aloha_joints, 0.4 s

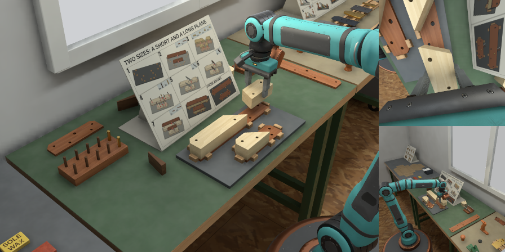R joints 43 -14 116 0 79 77, 386 -304 941, 0 -1 -100, 87 -50 0, 55. Base. Camera 340 978 1730, 17 -79 -60, -98 -20 -1
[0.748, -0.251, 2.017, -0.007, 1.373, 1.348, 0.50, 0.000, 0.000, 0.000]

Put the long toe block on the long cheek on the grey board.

[0.707, -0.270, 2.072, -0.001, 1.340, 1.388, 0.41, 0.000, 0.000, 0.000]
